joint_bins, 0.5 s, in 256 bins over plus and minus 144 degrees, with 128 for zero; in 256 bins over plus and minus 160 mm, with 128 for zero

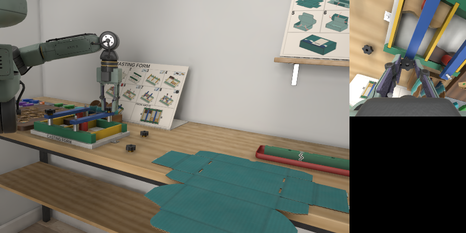R joints -54 106 70 108 -112 -103 101, 659 -22 956, 0 0 -100, -35 94 0, 31. Torso joints 577. Base. Camera -207 -740 1173, 87 44 -22, 46 -89 6

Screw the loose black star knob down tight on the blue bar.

128 128 128 128 128 128 147 2 128 128 128 128
